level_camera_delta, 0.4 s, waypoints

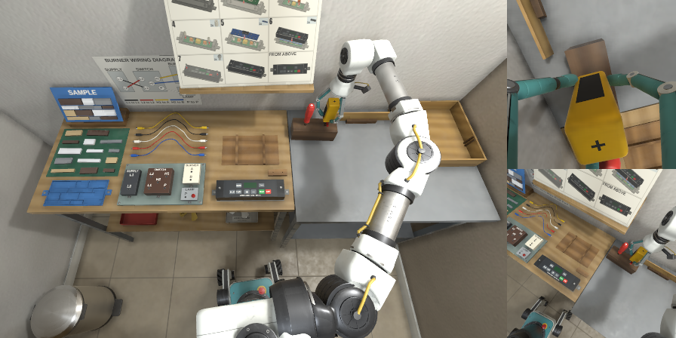R 306 814 638, 0 100 0, -73 0 -68, 41, tips 0 -27 198, 22 15 199, -23 15 199. Camera 953, 0 90 44, 100 0 0

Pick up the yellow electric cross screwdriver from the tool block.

R500450499500500500485t500532489i462474481m538475482
